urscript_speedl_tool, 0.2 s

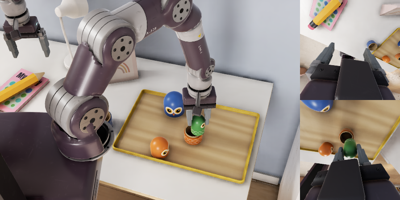R 83 937 798, -1 100 -2, 100 1 3, 43. L -440 777 980, 0 100 0, 100 0 -4, 94. Base. Camera 1053, -5 72 69, 100 7 0

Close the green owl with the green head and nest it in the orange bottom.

speedl(in_tool([0.052, -0.033, 0.008, 0.00, 0.00, 0.00]), a=5) # right
rq_move(166) # right
speedl(in_tool([0.000, 0.000, 0.000, 0.00, 0.00, 0.00]), a=5) # left
rq_move(0) # left
set_base([0.000, 0.000, 0.00])
